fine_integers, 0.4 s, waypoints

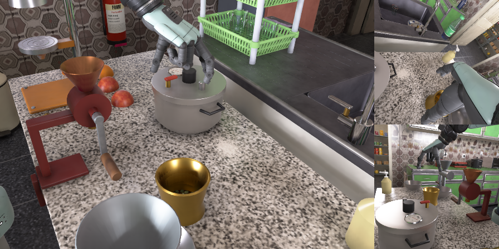R 438 310 1052, 0 0 -100, 100 4 0, 96, tips 15 -12 123, 23 106 124, 6 106 125, -10 40 66, -22 39 60. Camera 646 -292 1365, -25 78 -58, 95 32 2
43755,30965,105247,21811,22595,27,9600,1505,-1229,12298,2324,10553,12429,612,10630,12534,-977,4019,6636,-2150,3859,5993

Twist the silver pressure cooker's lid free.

40400,46374,102893,21496,22864,-34,9600,1492,-1200,12307,2262,10562,12425,543,10631,12533,-978,4026,6618,-2133,3859,5987
